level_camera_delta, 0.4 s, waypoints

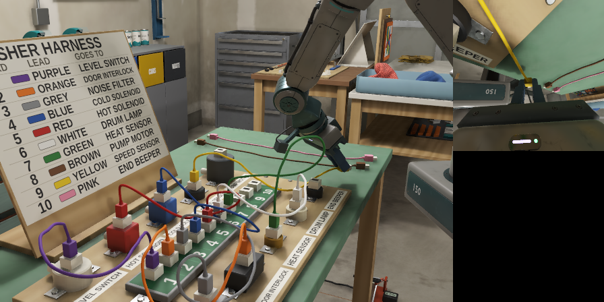R 266 369 1064, 58 78 23, -38 1 92, 15. Base. Camera 417, 0 30 95, 100 0 0

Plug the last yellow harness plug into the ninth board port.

R437423492474511546485 B500500500
